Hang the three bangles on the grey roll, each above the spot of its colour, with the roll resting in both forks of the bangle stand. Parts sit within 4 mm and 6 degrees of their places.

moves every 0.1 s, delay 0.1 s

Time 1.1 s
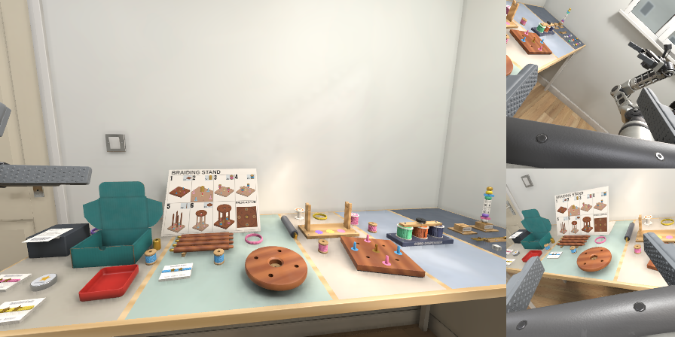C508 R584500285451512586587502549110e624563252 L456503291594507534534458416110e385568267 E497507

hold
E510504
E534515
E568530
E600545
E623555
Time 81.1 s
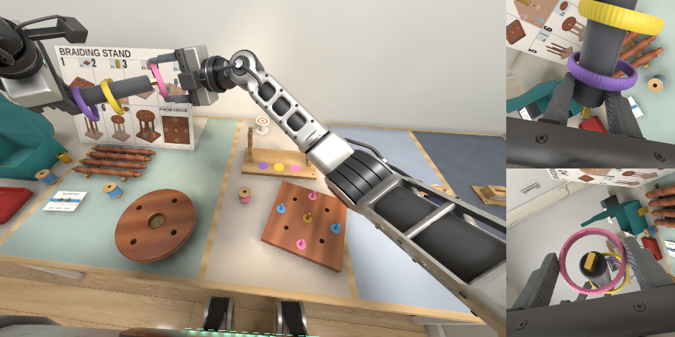C551 R441550357405520526514596477071e541563295 L407551336469580552541560431033e374528261 E503550

R480504487
R486503491
R493504496
R498505499500500500529
R500504500
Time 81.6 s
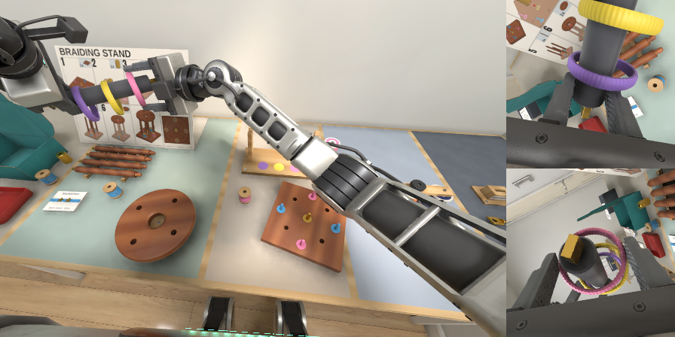C551 R433553352405520526514596476071e537564293 L407551336469580552541560431033e374528261 E503550

hold
hold
hold
hold
R509498498e506505498
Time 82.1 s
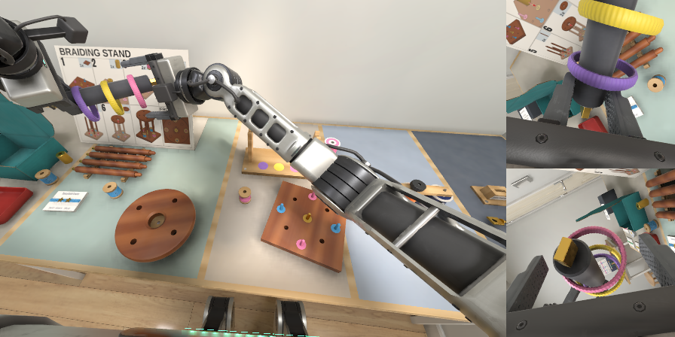C551 R433553352405520526514596476100e537564293 L407551336469580552541560431033e374528261 E503550

R519496495
R531494492 L500499500
R539493489501500498500
R546497487503500494500
R548503486505499490500 L501499500
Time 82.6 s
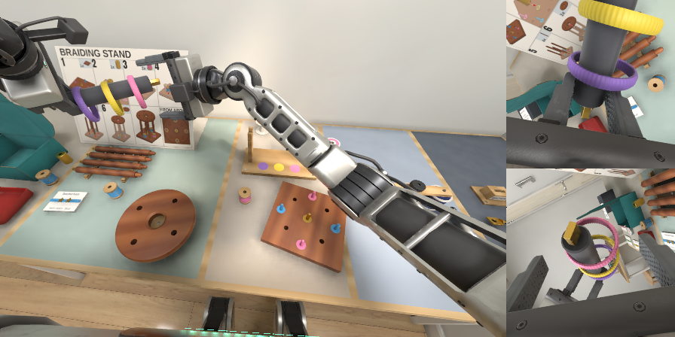C551 R450551348406523527517596478100e552570292 L407551336469580551541560431033e374528261 E503550

R545509486507499486500 L506500501499501499500
R541512487508499484500 L514500502497502499500
R539513487509499484500 L522499504495504499500
R539513488509498483500 L530499505493505499500
R539513488509498483500 L539499507491507498500e518494534
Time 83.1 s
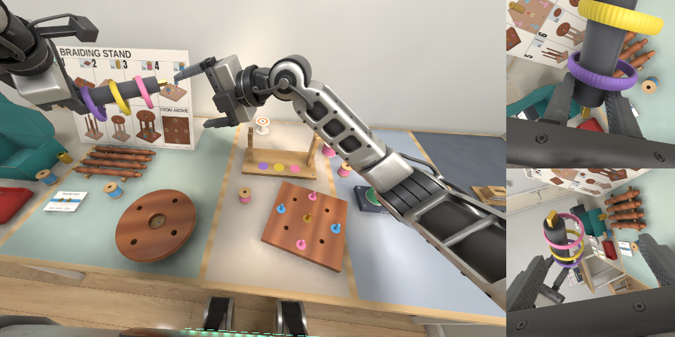C551 R470556341414541530541591491100e573568291 L414551337472583548538556426033e377527269 E503550

R538513488509499483500 L546499508490508497500e524491538
R535513488508499484500 L550499508489509497500e528491539
R532512489508499484500 L552500508488510497500e531486537
R530511490509499484500 L553501509488510496500e531478531
R528512489509499483500 L553504508488510496500e534481529
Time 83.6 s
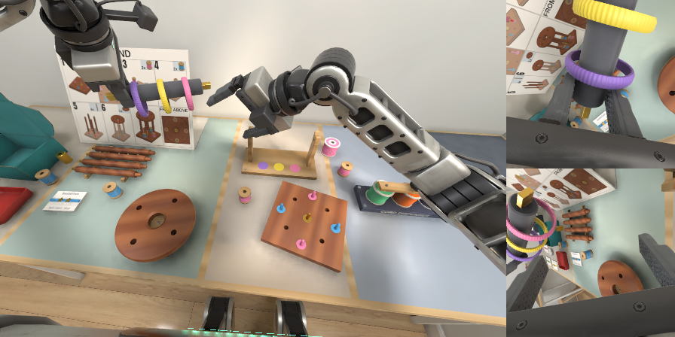C551 R489563335429560537566575506100e587564287 L439551342482593533527537411033e392520289 E503550

R525512489508499483500 L553506508488510497500e538484528
R522511490508499484500 L552508508488510497500e542490528
R520512490508499484500 L551510509488509496500e542497525
R518512490509499484500 L550513508488509496500
R515511490509499484500 L549515508489509497500
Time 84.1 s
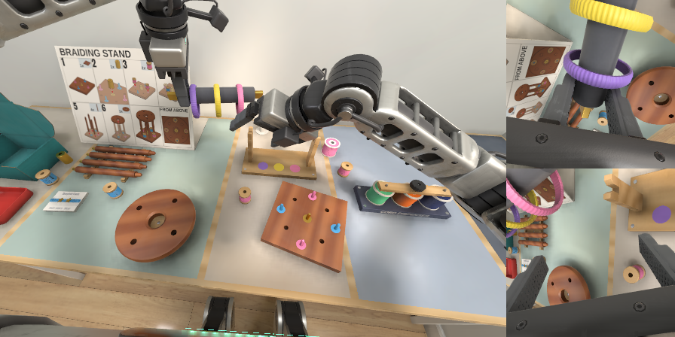C551 R502569329449572547585550517100e593559286 L467555346492599513512514402033e414516303 E503550

R513510490508499483500 L549516507489509497500
R512510490508499483500 L548517507489509497500
R512510491509499484500 L547517507489509497500
R512510491509499484500 L544518507490508497500
R511509491508500485500 L539520506491507497500
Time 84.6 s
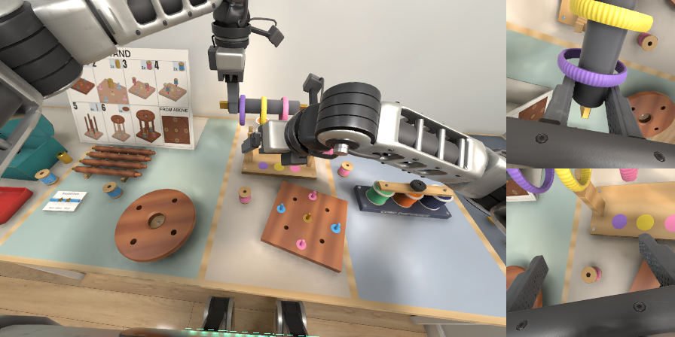C551 R509574324471576558595518524100e593556288 L493564350496600492496492400033e442521310 E503550

R508507492506500488500 L526522505494505498500
R506505494504500491500 L514523503
R503502497503499495500 L505520502500501499500
L501515501
R500500500500500500500 L500507501
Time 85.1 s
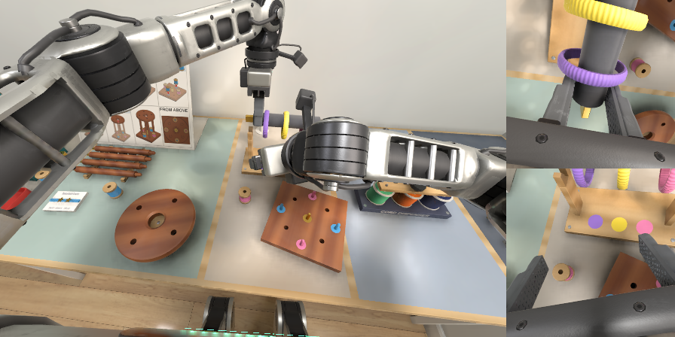C551 R512577321483574565597500526100e591555289 L503576351498599485489485402033e453526309 E503550

hold
hold
L500499500499500500500
hold
hold
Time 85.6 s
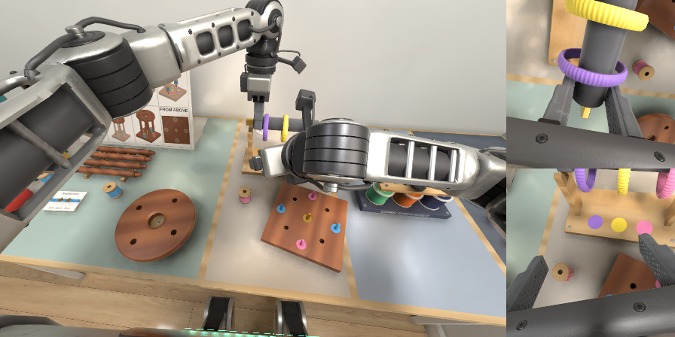C551 R512577321483574565597500526100e591555289 L503576352498599484489484402033e453526309 E503550

hold
L499505499500500499500
L499510499
L500512500
L501510501
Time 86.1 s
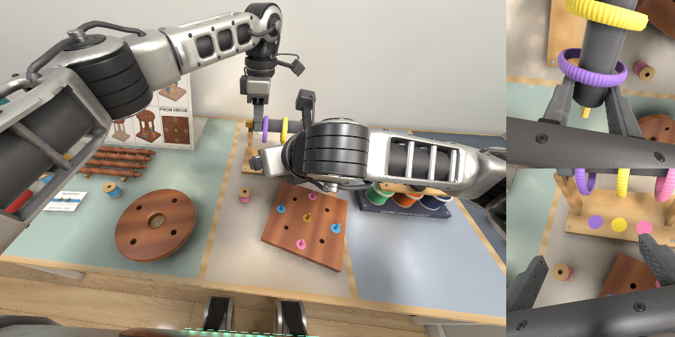C551 R512577321483574565597500526100e591555289 L503579351498599484489484402033e452528310 E503550

L500510500
L500509500
L500509500
L501508500
L500506500
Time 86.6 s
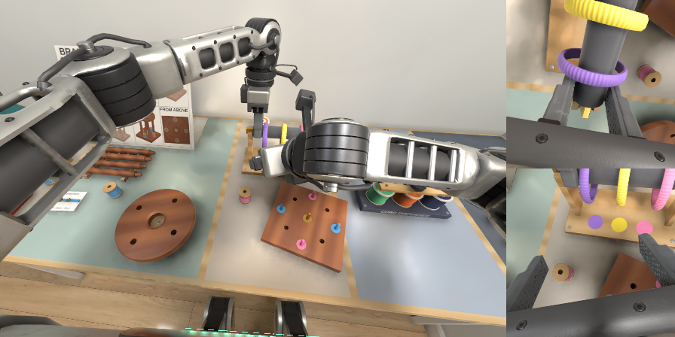C551 R512577321483574565597500526100e591555289 L503584351498599484489484402033e452531310 E503550

L500505500500500500519
hold
hold
L500500500
hold
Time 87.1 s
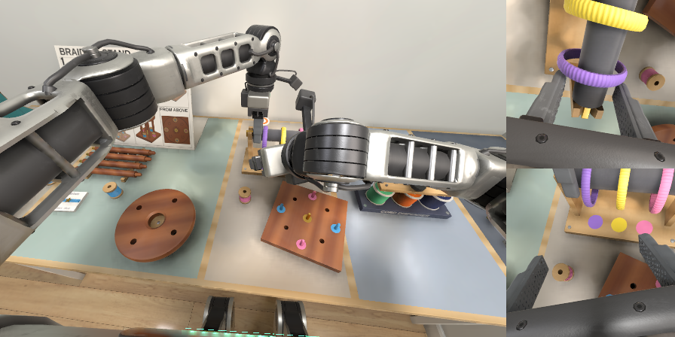C551 R512577321483574565597500526100e591555289 L503586352498599484489484402052e453532310 E503550

hold
R507500502500499500500 L500491501
R515499505500497500500 L500480503500500500509
R524498509500495500500 L500467504502500499500
R531497513501494500500 L498462504506500498511
R535496514501494501500 L493470500511499495500
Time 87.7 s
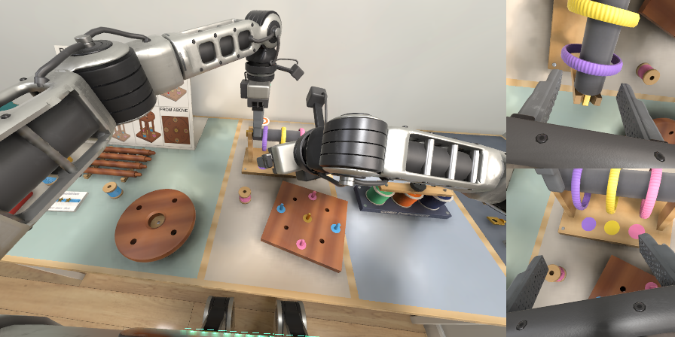C551 R521576325479574564595500532100e603553282 L503574353500599488489488401067e451525310 E503550

R537496512501494501500 L490483496515499493505
R538496507501493500500 L489490494517499492500
R538496503501493500500 L490491492518499492505
R538495498501494500500e529478457 L490492491518499492500
R538495494500494500500 L490492492518499492506
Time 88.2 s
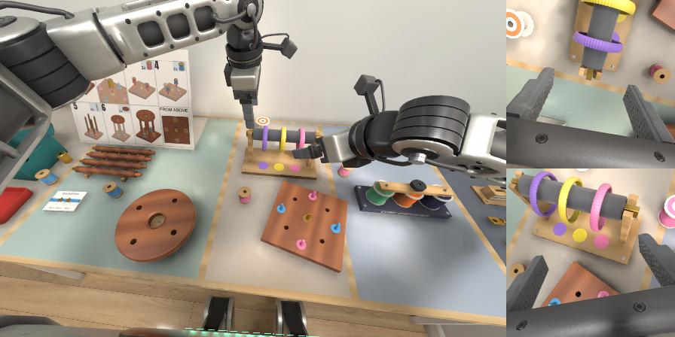C551 R539574328471573562591500542100e621544260 L498568350512598516491518402077e425523308 E503550

R537495493500493500500 L490492492517499492500
R536496495501494501500 L490492492517499493505
R528497498501495501500 L490491492517500493500
R519498500 L490491492517500493500
R509499501500498499500 L492493494514499494500
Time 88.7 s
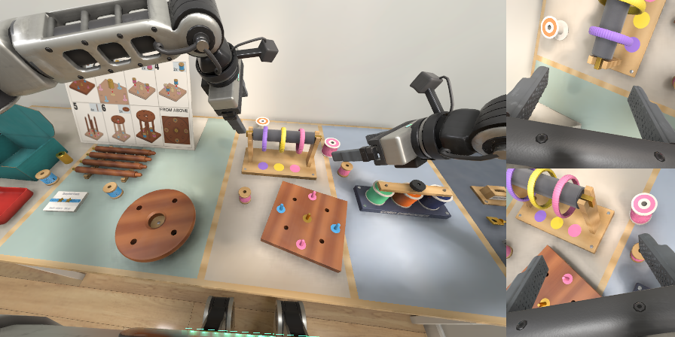C551 R557572326464572560586500551100e628535241 L492563346525585547497549413088e408525301 E503550

R503500501 L494495495510500495500
R501500501500500500500 L497497497505500498500
L499499499501500499503
L501500500500500500500
hold
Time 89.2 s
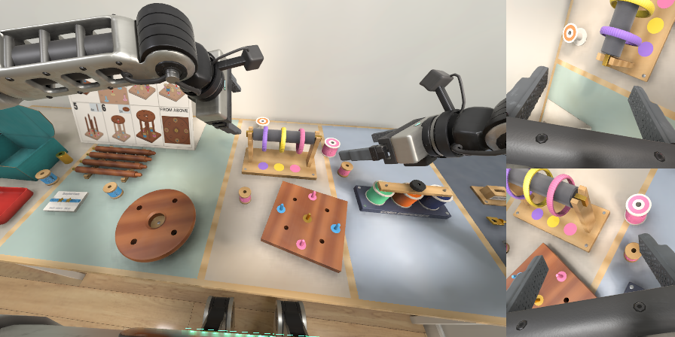C551 R559572326464572559585500552100e628535241 L490561344530576557501560420091e404526298 E503550

hold
hold
hold
hold
hold
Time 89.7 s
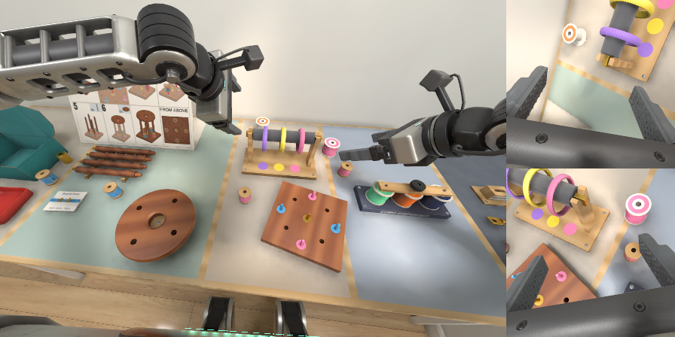C551 R559572326464572559585500552100e628535241 L490561344529576557501560420091e404526298 E503550

hold
hold
hold
hold
hold
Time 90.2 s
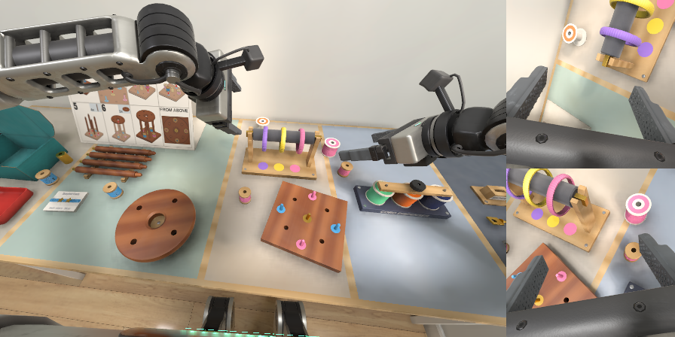C551 R559572326464572559585500552100e628535241 L490561344529577557501560420091e404526298 E503550

done
